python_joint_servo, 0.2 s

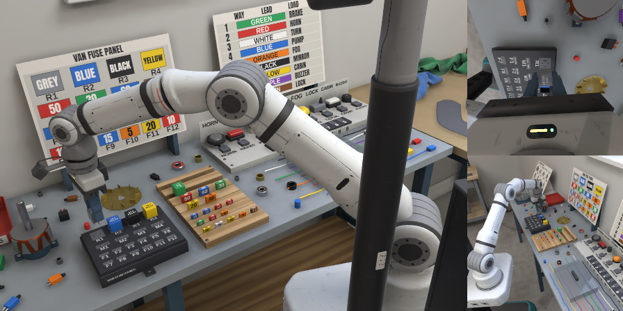R joints -63 46 65 0 70 127, 367 596 103, -1 -1 -100, 90 43 -1, 27. Torso joints 447. Camera -521 417 725, 85 -14 -50, -20 -98 -5
arm.servo_j([-1.095, 0.797, 1.130, 0.001, 1.224, 2.224])
arm.gripper.move(0.027)
torso.move(0.447)

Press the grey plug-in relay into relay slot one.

arm.servo_j([-1.105, 0.825, 1.138, 0.003, 1.187, 2.310])
arm.gripper.move(0.000)
